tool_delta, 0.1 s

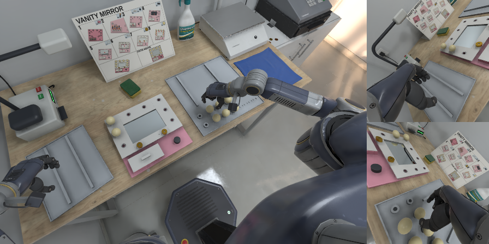R 147 646 409, -1 100 0, -87 -1 49, 31, tips 15 15 124, 15 78 126, 6 44 74, -10 40 66, -22 39 59. L -393 568 80, 0 100 0, 17 0 -99, 52, tips 15 -14 124, 20 -79 125, 4 -81 126, -13 -81 122, -28 -82 109. Base. Camera 1611, 3 90 44, 100 -3 0

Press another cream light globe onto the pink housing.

R496498504500500500501t500499500i500500500m499500499r500500500l500500500 L500500500500500500499t500500500i500500500m500500500r500500500l500500500 B500500500
